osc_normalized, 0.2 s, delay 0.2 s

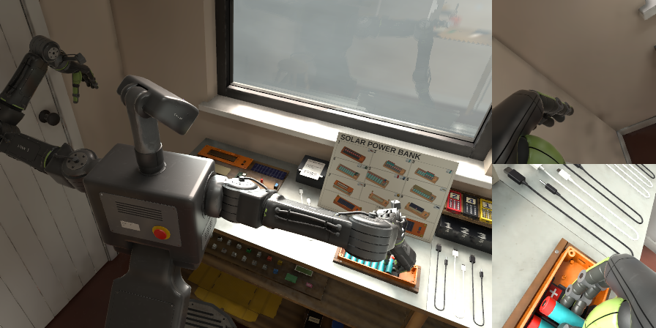R 217 -692 34, 12 20 -97, -17 -96 -22, 13, tips 15 32 125, 24 60 125, 7 60 125, -10 43 56, -22 42 51. L 400 445 395, 0 0 -100, -100 0 0, 96, tips 15 12 123, 21 -106 124, 4 -106 125, -13 -107 122, -28 -104 102. Base. Camera -603 -381 1006, 77 17 -62, 24 -97 3

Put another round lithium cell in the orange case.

[0.008, -0.001, -0.005, 0.011, 0.038, -0.001, 1.00, 0.000, 0.000, 0.000, 0.000, 0.000, 0.000, 0.000, 0.000, 0.000, 0.000, 0.000, 0.000, 0.000, 0.000, 0.000, 0.003, 0.000, -0.001, 0.000, 0.000, 0.000, -1.00, 0.000, 0.000, 0.000, 0.000, 0.000, 0.000, 0.000, 0.000, 0.000, 0.000, 0.000, 0.000, 0.000, 0.000, 0.000, 0.000, 0.000, 0.000]
